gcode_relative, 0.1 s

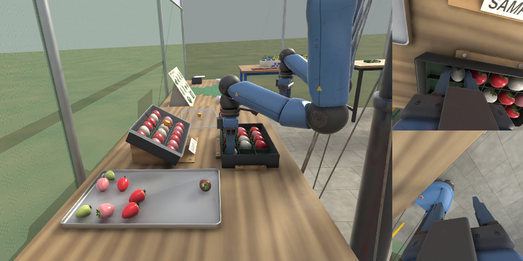R 308 -383 90, 0 0 -100, 1 -100 0, 71. L 344 154 39, 0 0 -100, 50 -87 0, 36. Base. Camera -52 935 421, 54 -77 -34, -83 -55 -5

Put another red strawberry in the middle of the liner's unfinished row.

T2 G91 G1 X0.3 Y0.2 Z11.9 A0.0 B0.1 C-0.5 S35.9
